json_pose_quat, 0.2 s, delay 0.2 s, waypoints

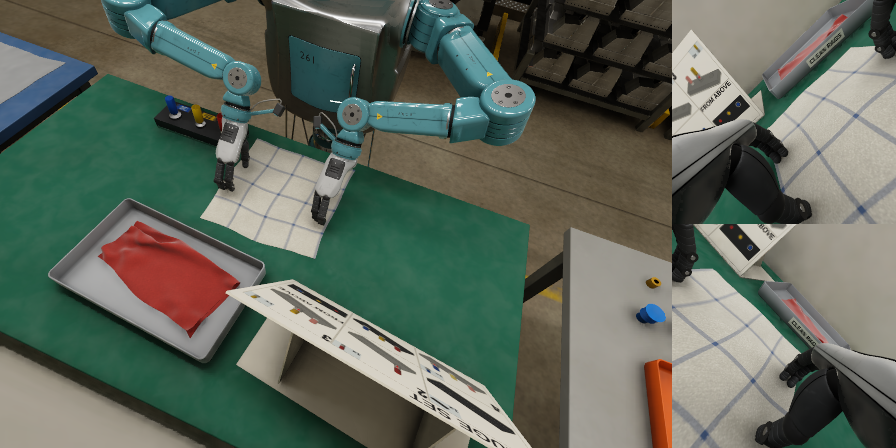R 488 -81 15, 1 -1 -100, 100 2 1, 64, tips 15 7 125, 21 86 125, 4 85 125. L 483 149 15, 0 0 -100, -100 -2 0, 63, tips 15 -8 124, 21 -86 125, 5 -86 125. Base. Camera 949 288 686, -53 -12 -84, -36 93 9
{"right": {"position": [0.488, -0.081, 0.015], "rotation": [0.004, 0.700, 0.714, 0.000], "gripper": 0.064, "thumb": [0.015, 0.007, 0.125], "index": [0.021, 0.086, 0.125], "middle": [0.004, 0.085, 0.125]}, "left": {"position": [0.483, 0.149, 0.015], "rotation": [0.003, -0.713, 0.701, 0.000], "gripper": 0.063, "thumb": [0.015, -0.008, 0.124], "index": [0.021, -0.086, 0.125], "middle": [0.005, -0.086, 0.125]}, "base": [0.000, 0.000, 0.000]}

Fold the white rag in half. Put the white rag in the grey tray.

{"right": {"position": [0.488, -0.080, 0.014], "rotation": [0.003, 0.700, 0.714, 0.000], "gripper": 0.057, "thumb": [0.015, 0.011, 0.125], "index": [0.021, 0.081, 0.125], "middle": [0.004, 0.081, 0.126]}, "left": {"position": [0.483, 0.148, 0.014], "rotation": [0.005, -0.713, 0.701, -0.007], "gripper": 0.052, "thumb": [0.016, -0.015, 0.124], "index": [0.021, -0.080, 0.125], "middle": [0.004, -0.081, 0.125]}}
